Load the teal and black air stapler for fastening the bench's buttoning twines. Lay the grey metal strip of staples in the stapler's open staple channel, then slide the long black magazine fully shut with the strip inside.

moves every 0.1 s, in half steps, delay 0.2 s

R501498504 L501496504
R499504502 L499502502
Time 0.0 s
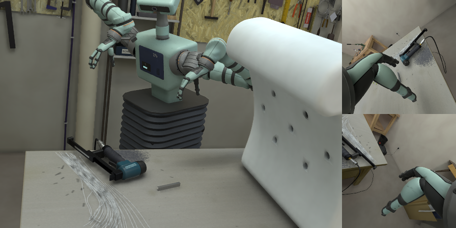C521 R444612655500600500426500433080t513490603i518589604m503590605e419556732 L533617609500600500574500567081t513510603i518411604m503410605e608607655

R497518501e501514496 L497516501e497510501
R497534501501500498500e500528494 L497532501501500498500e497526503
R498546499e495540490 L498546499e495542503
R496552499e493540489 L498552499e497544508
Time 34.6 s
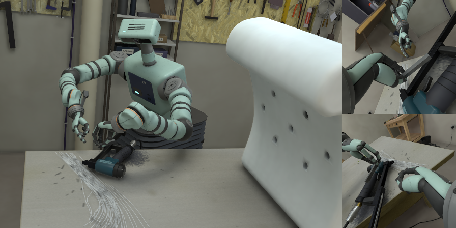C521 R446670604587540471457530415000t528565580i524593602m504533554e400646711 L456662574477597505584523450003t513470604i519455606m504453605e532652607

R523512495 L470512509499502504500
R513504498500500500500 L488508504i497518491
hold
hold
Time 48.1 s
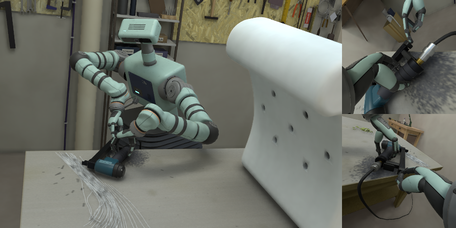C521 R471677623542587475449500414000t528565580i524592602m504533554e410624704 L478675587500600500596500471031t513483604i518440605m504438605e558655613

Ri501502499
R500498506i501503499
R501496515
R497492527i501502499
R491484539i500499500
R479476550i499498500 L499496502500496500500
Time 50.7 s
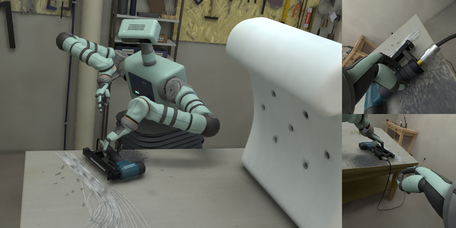C521 R452660656542587474449500414000t528565580i524592602m504533554e387609733 L469675582500600500575500566031t512483604i518440605m504438605e558646612

hold
hold
hold
hold
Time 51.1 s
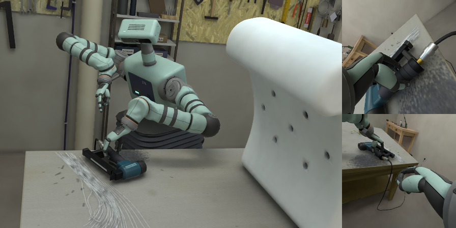C521 R452660656542587474449500414000t528565580i524592602m504533554e387609733 L469675582500600500575500566031t514483604i518440605m503439605e558646612

hold
Lt504481495i499512497m500506498
Lt501494499i500504499m500502499
Lt500501500i500499500m500499500
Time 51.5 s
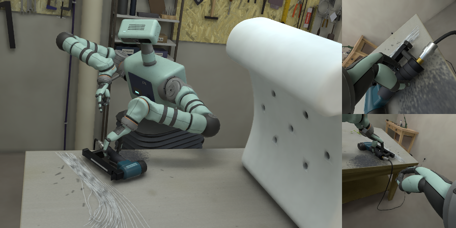C521 R452660656542587474449500414000t528565580i524592602m504533554e387609733 L469675582500600500575500566031t515483604i518440605m503439605e558646612

Lt500501500i500499500m500499500
Lt500502500i500499500m500498500
Lt500502500i500498500m500498500
Lt500506500i500494500m500494500
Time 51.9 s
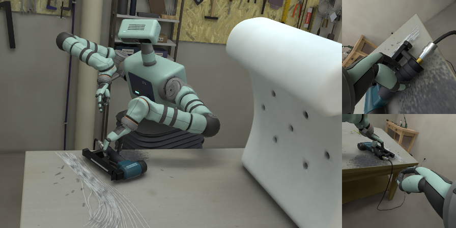C521 R452660656542587474449500414000t528565580i524592602m504533554e387609733 L469675582500600500575500566035t514485604i518438606m503437605e558646612

Lt499509500i500489500m500490500
Lt499507500i500492500m500493500
L499496502t499504500
hold
hold
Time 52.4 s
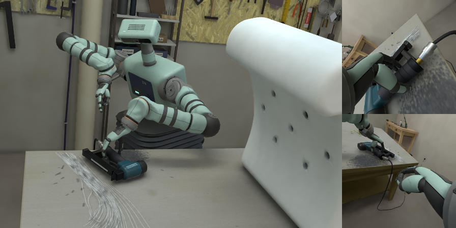C521 R452660656542587474449500414000t528565580i524592602m504533554e387609733 L469675582500600500575500566052t514493605i518428606m503428605e558646612

L501496503
hold
L501494503
L501482503
L503468505e491496497
L507454511
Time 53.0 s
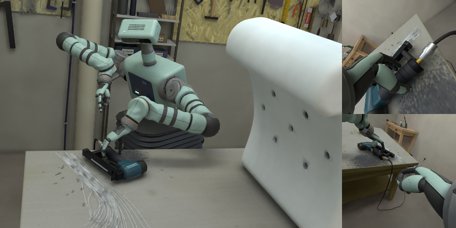C521 R452660656542587474449500414000t528565580i524592602m504533554e387609733 L469675582500600500575500566054t513494605i518428606m503428605e558646612

L516444516
L524438523
L526436528
L525444527
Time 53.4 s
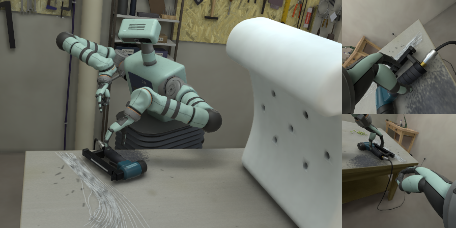C521 R452660656542587474449500414000t528565580i524592602m504533554e387609733 L471664584500600500575500566054t513494605i518427606m503428605e559641612

L520456522
L513474513
hold
hold
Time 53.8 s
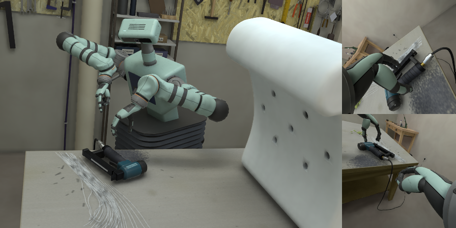C521 R452660656542587474449500414000t528565580i524592602m504533554e387609733 L476654588500600500575500566054t513494605i518427606m503428605e564630615

hold
hold
hold
hold
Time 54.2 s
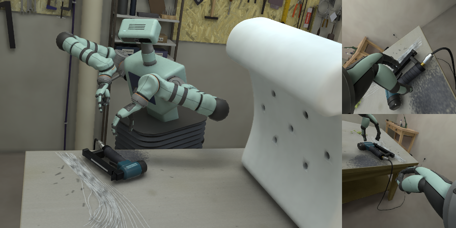C521 R452660656542587474449500414000t528565580i524592602m504533554e387609733 L476654588500600500575500566054t513494605i518427606m503428605e564629615

hold
hold
hold
hold
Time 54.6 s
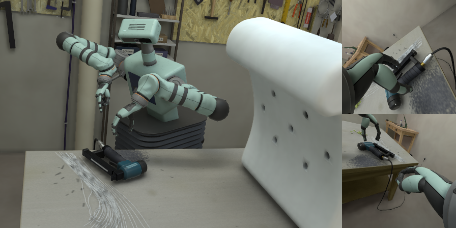C521 R452660656542587474449500414000t528565580i524592602m504533554e387609733 L476654588500600500575500566054t513494605i518427606m503428605e564629615

hold
hold
hold
hold
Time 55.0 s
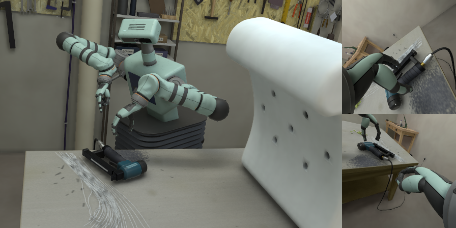C521 R452660656542587474449500414000t528565580i524592602m504533554e387609733 L476654588500600500575500566054t513494605i518427606m503428605e564629615

done
